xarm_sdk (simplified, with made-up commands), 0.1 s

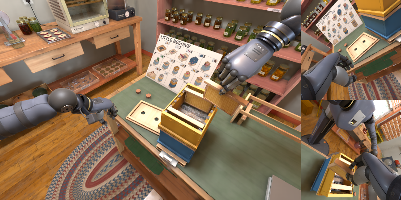R 404 -263 1152, 22 13 -97, -52 85 0, 5, tips 15 33 124, 16 61 125, 6 45 63, -10 43 56, -22 42 51. L 501 128 934, 0 0 -100, -71 71 0, 24, tips 15 -27 124, 21 -66 125, 4 -66 125, -12 -67 122, -28 -68 109. Base. Camera 130 -9 1421, 69 -8 -72, -12 -99 0
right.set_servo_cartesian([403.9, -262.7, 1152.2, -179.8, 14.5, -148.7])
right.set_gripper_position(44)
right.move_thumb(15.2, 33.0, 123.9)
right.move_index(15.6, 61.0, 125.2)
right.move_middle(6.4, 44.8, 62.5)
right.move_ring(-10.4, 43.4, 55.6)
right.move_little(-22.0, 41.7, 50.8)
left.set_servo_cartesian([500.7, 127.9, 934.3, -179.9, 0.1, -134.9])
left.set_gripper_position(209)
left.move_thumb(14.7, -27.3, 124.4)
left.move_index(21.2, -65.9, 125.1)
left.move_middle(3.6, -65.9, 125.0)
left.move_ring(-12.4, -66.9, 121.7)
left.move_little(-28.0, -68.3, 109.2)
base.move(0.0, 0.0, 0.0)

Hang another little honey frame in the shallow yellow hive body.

right.set_servo_cartesian([412.6, -212.9, 1147.1, -179.5, 14.8, -139.6])
right.set_gripper_position(0)
right.move_thumb(16.0, 42.8, 120.9)
right.move_index(17.5, 50.7, 122.0)
right.move_middle(6.4, 44.8, 62.4)
right.move_ring(-10.7, 43.7, 55.3)
right.move_little(-21.4, 41.0, 51.0)
left.set_servo_cartesian([500.7, 127.9, 934.2, -179.9, 0.0, -134.9])
left.set_gripper_position(206)
left.move_thumb(14.7, -27.6, 124.4)
left.move_ring(-12.4, -66.6, 121.7)
left.move_little(-27.9, -67.8, 109.2)
